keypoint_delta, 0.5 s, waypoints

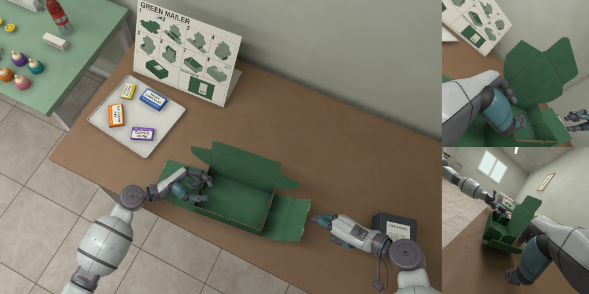R 329 1126 204, -28 93 24, -72 -37 59, 43, tips 21 15 153, 21 101 154, 8 54 93. L -43 1182 346, 93 17 -33, -33 -3 -94, 18, tips 28 -30 151, 25 -81 150, 9 -56 78. Base. Camera 1260, 0 92 40, 100 0 0

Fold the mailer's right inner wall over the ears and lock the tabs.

R494530506487497507497500493t500506500i500495500m500500500 L500511501499497494502498502t495499500i498496501m500500500
